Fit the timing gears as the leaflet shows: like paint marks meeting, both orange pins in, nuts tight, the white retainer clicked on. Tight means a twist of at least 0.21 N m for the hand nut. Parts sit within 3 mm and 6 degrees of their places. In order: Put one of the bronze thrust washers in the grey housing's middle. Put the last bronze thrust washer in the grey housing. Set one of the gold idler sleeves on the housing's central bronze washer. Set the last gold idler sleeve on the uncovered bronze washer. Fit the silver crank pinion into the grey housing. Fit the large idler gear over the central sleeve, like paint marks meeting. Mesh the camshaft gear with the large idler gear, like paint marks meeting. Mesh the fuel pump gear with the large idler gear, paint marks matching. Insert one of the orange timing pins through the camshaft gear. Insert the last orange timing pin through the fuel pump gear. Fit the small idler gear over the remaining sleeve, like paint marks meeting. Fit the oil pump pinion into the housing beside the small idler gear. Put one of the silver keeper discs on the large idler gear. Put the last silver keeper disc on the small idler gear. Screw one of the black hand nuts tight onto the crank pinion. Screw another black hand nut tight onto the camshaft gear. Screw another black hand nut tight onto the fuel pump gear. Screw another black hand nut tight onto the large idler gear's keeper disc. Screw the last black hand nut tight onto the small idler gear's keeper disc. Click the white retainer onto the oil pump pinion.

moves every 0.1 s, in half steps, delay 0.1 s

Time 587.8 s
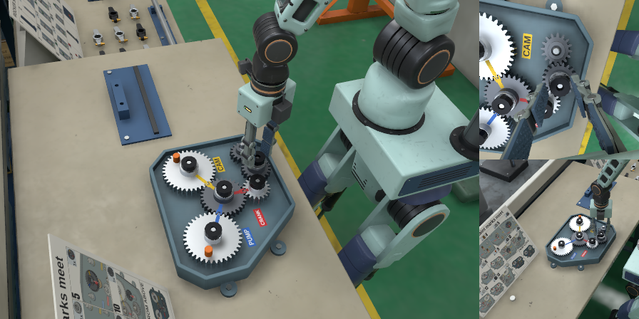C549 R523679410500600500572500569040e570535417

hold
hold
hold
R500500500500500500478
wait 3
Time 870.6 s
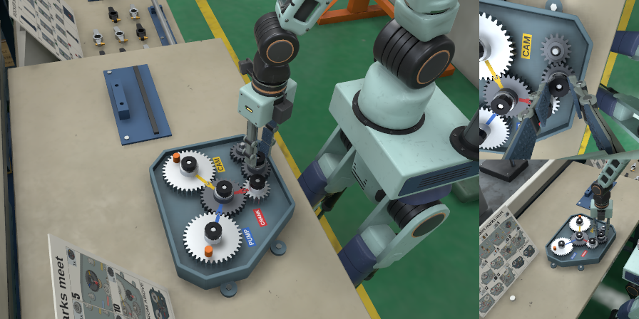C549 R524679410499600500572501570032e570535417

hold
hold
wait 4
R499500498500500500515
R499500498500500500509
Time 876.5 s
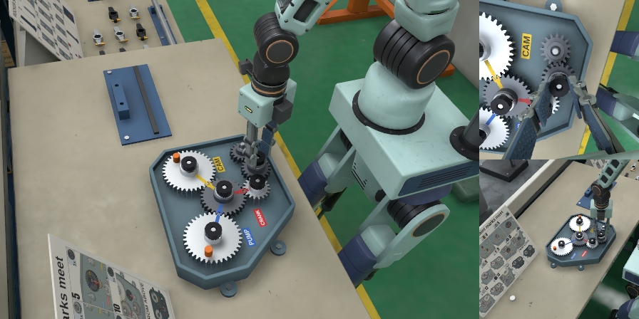C549 R524679410500600500572500570031e570535417

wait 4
R500500500500500500514
R500500500500500500509
hold
hold
R500500500
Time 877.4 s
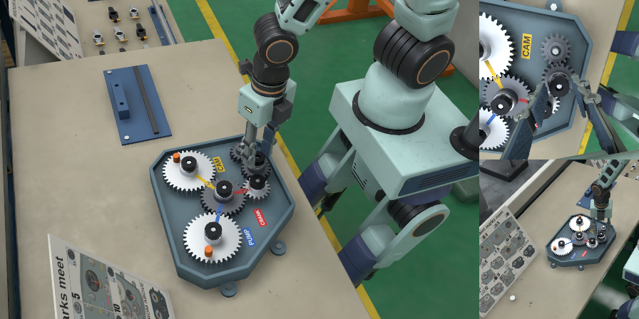C549 R524679410500600500572500570041e570535417

hold
hold
hold
R500500500500500500478
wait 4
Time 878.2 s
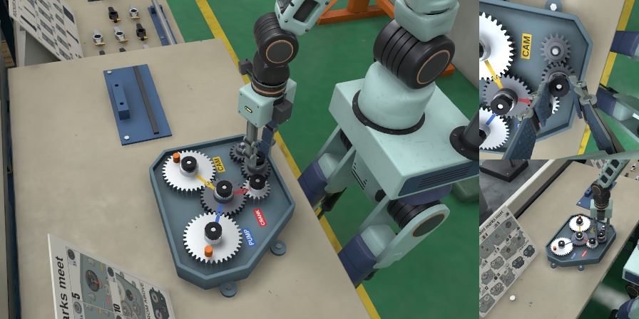C549 R524679410500600500572500570032e570535417

hold
hold
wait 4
R500500500500500500515
R500500500500500500509
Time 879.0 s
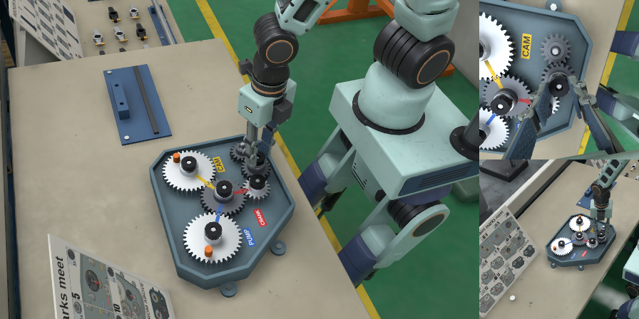C549 R524679410500600500572500570031e570535417

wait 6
R500500500500500500478
hold
hold
hold
hold
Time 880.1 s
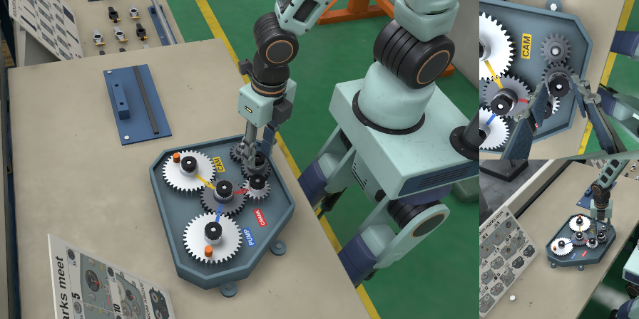C549 R524679410500600500572500570041e570535417

hold
hold
hold
hold
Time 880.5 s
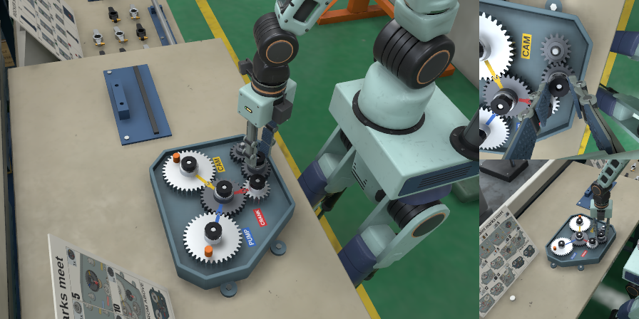C549 R524679410500600500572500570032e570535417

hold
hold
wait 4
R500500500500500500515
R500500500500500500509
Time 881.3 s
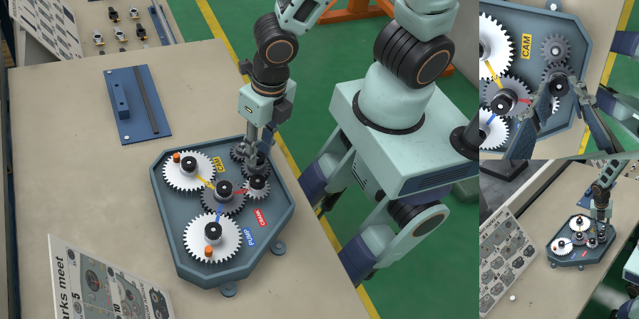C549 R524679410500600500572500570031e570535417

hold
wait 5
R500500500500500500478
hold
hold
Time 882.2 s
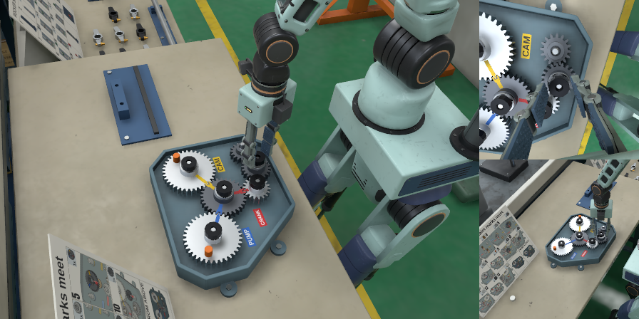C549 R524679410500600500572500570040e570535417

hold
hold
hold
hold
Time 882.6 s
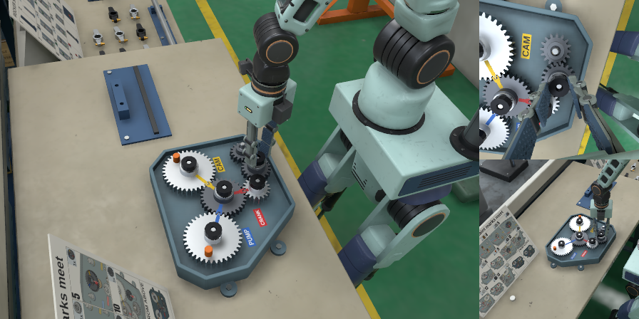C549 R524679410500600500572500570032e570535417

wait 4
R500500500500500500514
R500500500500500500509
hold
hold
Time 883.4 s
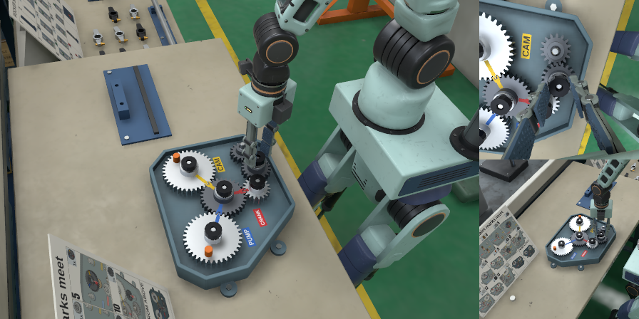C549 R524679410500600500572500570040e570535417

hold
hold
hold
hold
R500500500500500500478
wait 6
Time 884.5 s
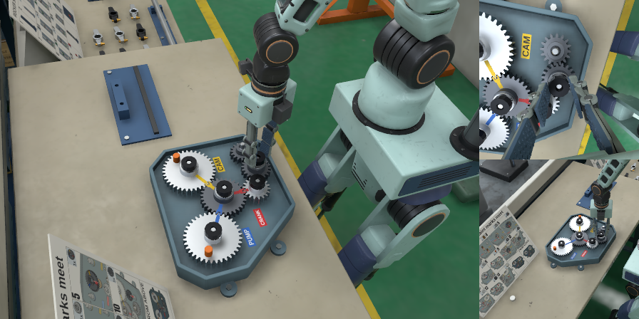C549 R524679410500600500572500570032e570535417

hold
hold
hold
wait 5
R500500500500500500515
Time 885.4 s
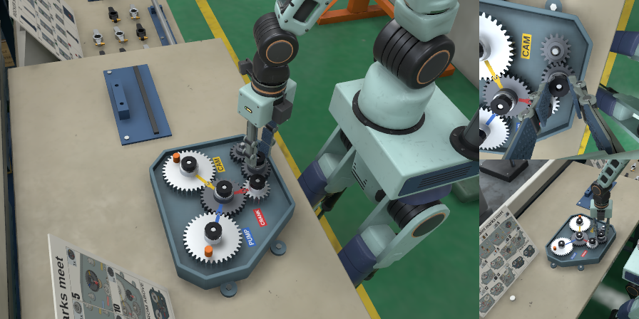C549 R524679410500600500572500570031e570535417

R500500500500500500509
hold
hold
hold
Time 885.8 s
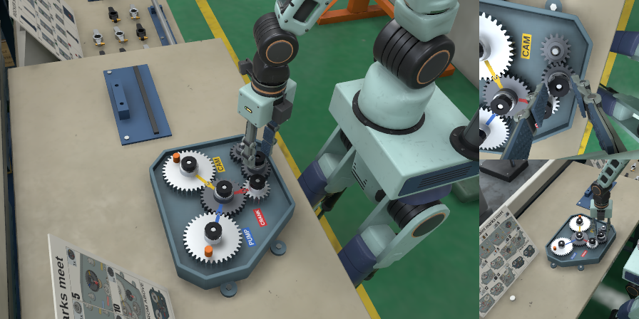C549 R524679410500600500572500570041e570535417

hold
hold
hold
R500500500500500500478
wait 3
